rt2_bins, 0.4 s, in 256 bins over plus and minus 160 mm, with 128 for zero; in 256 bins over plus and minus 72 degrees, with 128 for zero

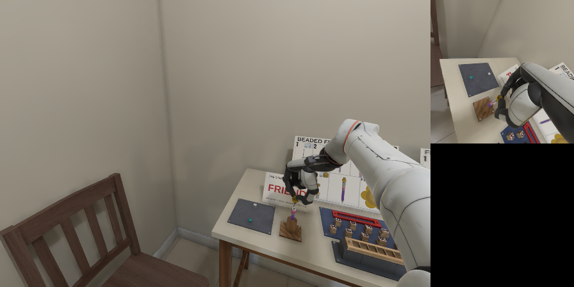R 607 -75 145, -2 1 -100, 93 35 -1, 0, tips 24 51 154, 26 81 156, 9 62 94, -14 58 84, -30 58 76. Base. Camera 34 163 540, 94 8 -32, 8 -100 0

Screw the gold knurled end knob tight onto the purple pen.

0 126 127 128 128 128 81 255 128 128 128 128 128 128 128 130 125 128 130 125 128 129 126 128 128 128
